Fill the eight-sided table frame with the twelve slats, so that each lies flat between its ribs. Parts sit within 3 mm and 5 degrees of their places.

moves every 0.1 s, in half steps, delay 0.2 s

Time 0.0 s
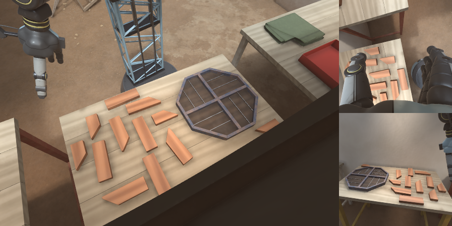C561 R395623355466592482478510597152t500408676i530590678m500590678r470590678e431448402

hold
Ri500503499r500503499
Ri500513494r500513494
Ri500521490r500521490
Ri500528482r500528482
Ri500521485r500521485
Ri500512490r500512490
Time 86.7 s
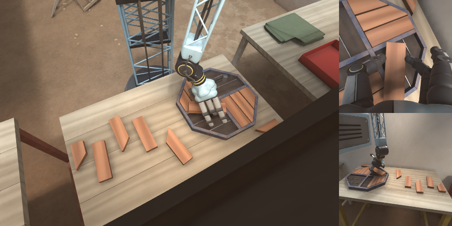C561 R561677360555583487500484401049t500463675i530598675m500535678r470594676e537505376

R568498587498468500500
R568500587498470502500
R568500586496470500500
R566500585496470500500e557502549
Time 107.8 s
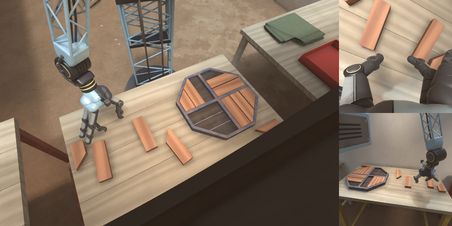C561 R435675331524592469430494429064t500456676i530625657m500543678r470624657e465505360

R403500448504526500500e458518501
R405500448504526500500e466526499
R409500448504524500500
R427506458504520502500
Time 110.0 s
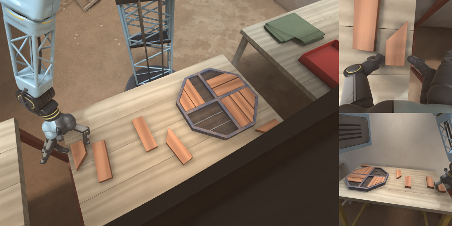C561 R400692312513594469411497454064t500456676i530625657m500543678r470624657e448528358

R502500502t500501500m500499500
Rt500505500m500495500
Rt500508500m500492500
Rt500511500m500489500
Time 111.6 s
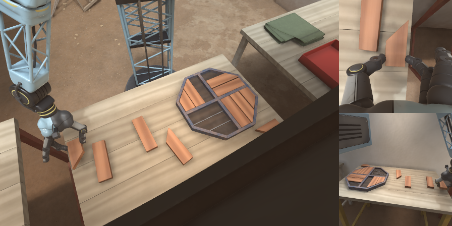C561 R400682312513594468411497455049t500463675i530606671m500535678r470606671e449521359

R500492500
Ri500495502r500497502
Ri500495502r500498501
R502498502
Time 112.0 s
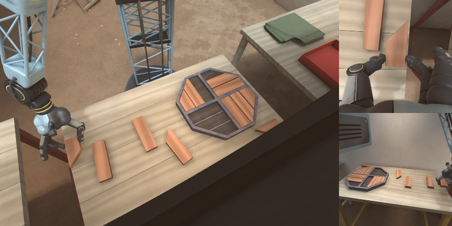C561 R400678312513594468411497455049t500463675i530600674m500535678r470601674e451516359

R514490512500496500500i500497501r500500499
R535484523500490500500i500498501r500499500
R561486539502482500500
R581494552502476500500r500496502
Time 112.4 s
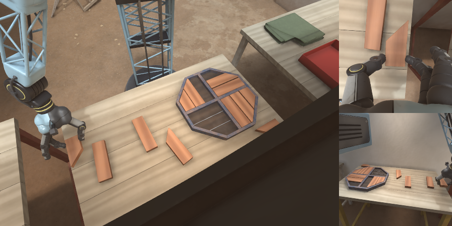C561 R403676314514594469412497452049t500463675i530595676m500535678r470599674e452513360

R591500560502474502500
R593500564502472502500
R595500562502472500500e552480499
R595498562502472500500
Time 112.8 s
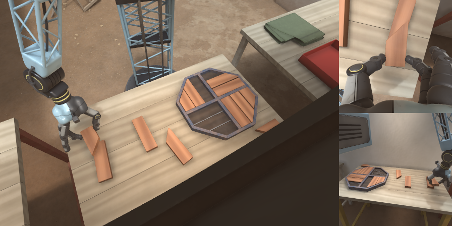C561 R421676326518594472423496437049t500463675i530595676m500535678r470596676e460507360

R595500562502472500500
R595500562502470502500
R593500560502472502500
R595500560502472500500e566492503
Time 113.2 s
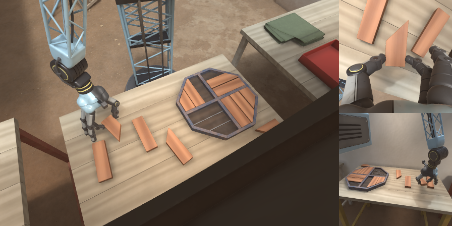C561 R441675339522595477437496422049t500463675i530595676m500535678r470596676e472503360

R595500562502472500500e570492504
R595500562502472502500e574496506
R593500562502472502500e574496508
R593500562502472500500e578498510
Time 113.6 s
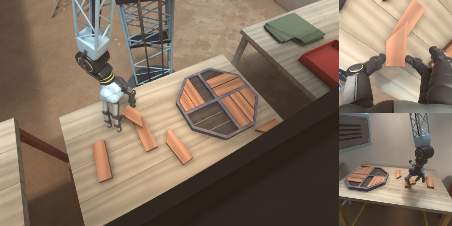C561 R461675351525595483454496411049t500463675i530595676m500535678r470596676e486501361

R593500562500472500500
R595500562500472502500
R595500562500472502500e586498520
R597500562502472502500e593500526
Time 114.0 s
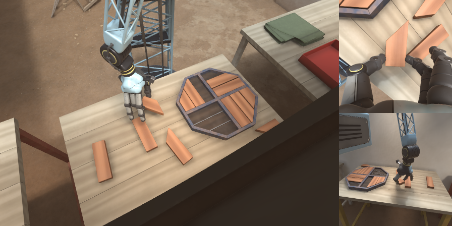C561 R480675364526596488473495404049t500463675i530595676m500535678r470596676e503501364

R595498560502472500500e595500532
R595498560502472500500e595500538
R595500562500472502500e593498542
R595500562500472502500e591496546
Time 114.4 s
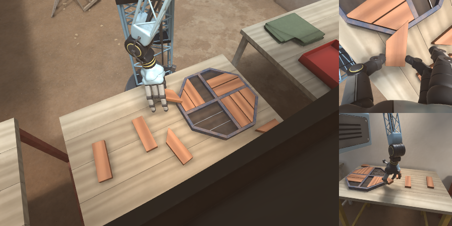C561 R500675377527596494493496400049t500463675i530595676m500535678r470596676e523501370

R595500562500472500500e593498552
R595498562500472500500e591496558
R595498564500472502500
R595498562500472502500
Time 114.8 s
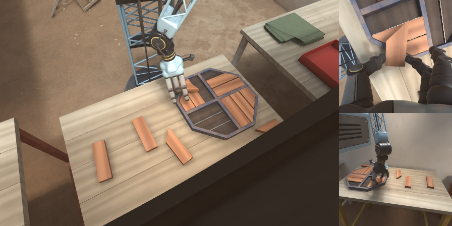C561 R519675390527596499513496401049t500463675i530595676m500535678r470596676e543501381

R595500560500472500500e582492572
R595500560498472500500e580492578
R593502562498472502500e572490578
R585504558500474502500e560492571
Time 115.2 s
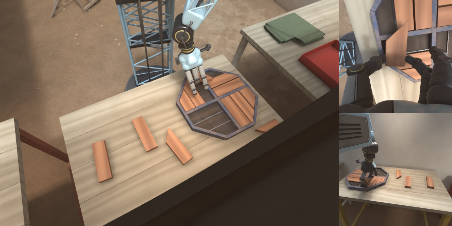C561 R539675403525597504533495406049t500463675i530595676m500535678r470596676e560499396

R563510541500482500500e545504551
R539516523500490498500e529514527
R516514510500494500500e514514512
R506508504e504506502
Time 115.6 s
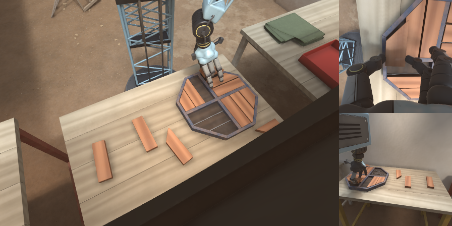C561 R553677412524597507545495411049t500463675i530595676m500535678r470596676e570499408

Re500502500
R500500502
hold
R500500500
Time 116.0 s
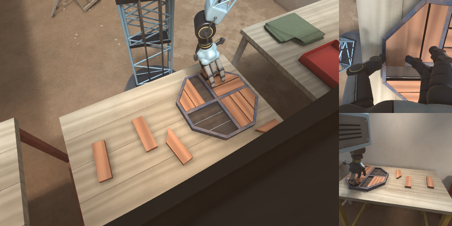C561 R554678413523597507547495412049t500463675i530595676m500535678r470596676e571500408

hold
R500500500
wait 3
R500500500
R502502500
